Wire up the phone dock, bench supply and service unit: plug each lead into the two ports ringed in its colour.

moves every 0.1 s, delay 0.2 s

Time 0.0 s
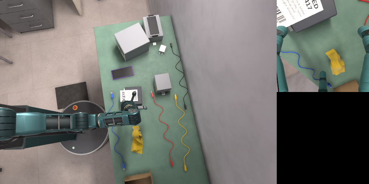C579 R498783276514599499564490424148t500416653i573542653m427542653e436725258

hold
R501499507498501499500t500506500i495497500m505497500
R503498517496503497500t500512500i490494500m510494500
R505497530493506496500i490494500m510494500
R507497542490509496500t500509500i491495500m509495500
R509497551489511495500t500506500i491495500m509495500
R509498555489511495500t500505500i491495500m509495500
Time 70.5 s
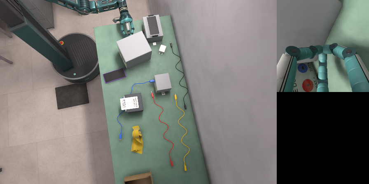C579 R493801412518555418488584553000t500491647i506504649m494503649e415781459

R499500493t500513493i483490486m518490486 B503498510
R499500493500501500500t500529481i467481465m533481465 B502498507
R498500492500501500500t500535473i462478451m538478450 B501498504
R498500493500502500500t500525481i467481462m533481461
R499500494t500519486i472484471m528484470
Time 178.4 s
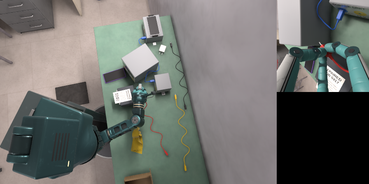C579 R511779312506570572494572431000t500500644i511506650m490506650e447763232

Ri464485468m537485467 B488500500
Rt500499501i465486470m536486469 B474500500
R497499501t500498501i466487471m535486470 B460500501
Rt500498502i466487472m534487471 B450500501
R495499501500501499500t500498502i466487472m534487471 B443500501
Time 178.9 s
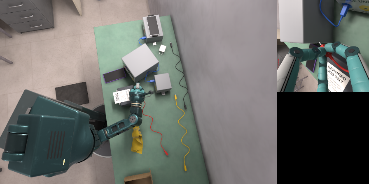C579 R505779315506569572494572431001t500499645i511506650m490506650e442763234

Rt500500501i465486469m536485467 B439500501
R501500500t500501499i465486470m535486469 B438500501
Rt500501499i466487471m535487470 B440500500
Rt500501500i466487472m534487471 B445500500
Ri465486471m535486470 B454500500
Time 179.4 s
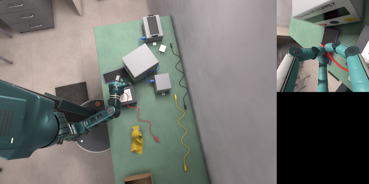C579 R474779327507569572494572431002t500497646i511507650m490506650e413763245

Rt500504498i463484465m538484464 B465500501
Rt500503498i464485468m536485467 B479500500
Rt500502499i465486470m536486469
Ri465486471m535486470
Ri465486471m535486470
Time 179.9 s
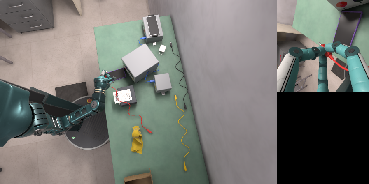C579 R456779334507569572494572431001t500497646i511506650m490506650e393763253

Ri465486470m535486469
Ri465487471m535486470
Rt500501500i465487471m535487470
Ri465487471m535487470
Ri466487471m535487470
